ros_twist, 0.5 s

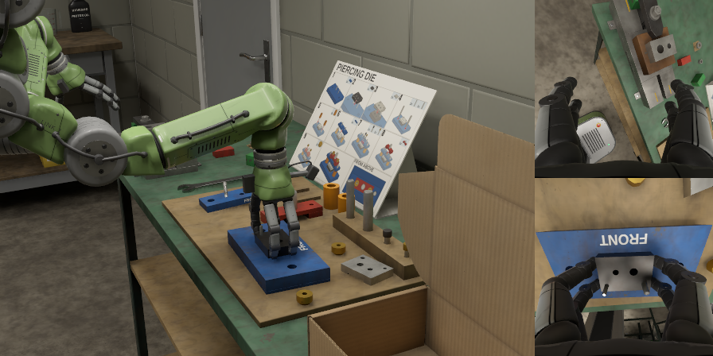R 488 -202 55, 1 -1 -100, -8 -100 1, 71, tips 18 -42 146, 18 45 147, -18 45 147, -18 -41 146. L 287 521 166, 44 21 -87, 86 -38 34, 126, tips 18 74 147, 18 -74 147, -18 -74 147, -18 74 147. Base. Camera 14 -1324 616, 36 87 -34, 92 -40 -4

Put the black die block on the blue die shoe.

right_twist: {linear: {x: 0.000, y: 0.001, z: 0.004}, angular: {x: 0.00, y: 0.00, z: 0.00}}
right_gripper: {position: 0.078}
right_thumb: {thumb_x: 0.000, thumb_y: -0.029, thumb_z: 0.004}
right_index: {index_x: 0.000, index_y: 0.047, index_z: 0.004}
right_middle: {middle_x: 0.000, middle_y: 0.048, middle_z: 0.004}
right_ring: {ring_x: 0.000, ring_y: -0.052, ring_z: 0.008}
left_twist: {linear: {x: 0.000, y: 0.000, z: 0.000}, angular: {x: 0.00, y: 0.00, z: 0.00}}
left_gripper: {position: 0.126}
left_thumb: {thumb_x: 0.000, thumb_y: 0.000, thumb_z: 0.000}
left_index: {index_x: 0.000, index_y: 0.000, index_z: 0.000}
left_middle: {middle_x: 0.000, middle_y: 0.000, middle_z: 0.000}
left_ring: {ring_x: 0.000, ring_y: 0.000, ring_z: 0.000}
cmd_vel: {linear: {x: 0.000, y: 0.000}, angular: {z: 0.000}}
